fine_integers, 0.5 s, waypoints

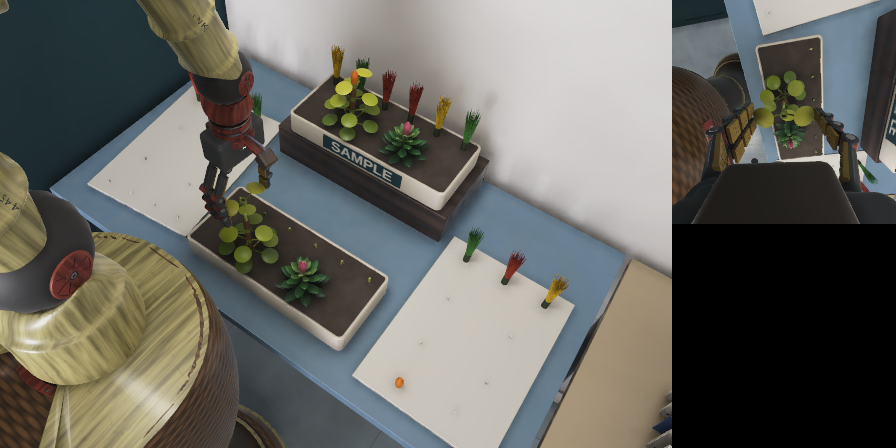R 380 48 228, 0 0 -100, 99 -10 0, 93. Base. Camera -54 -436 1053, 48 32 -82, 58 -81 3
38021,4835,22790,23287,21058,-54,9322,0,0,0

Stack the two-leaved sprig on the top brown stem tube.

37967,4852,20765,23292,21054,-6,8889,-37,-9,0
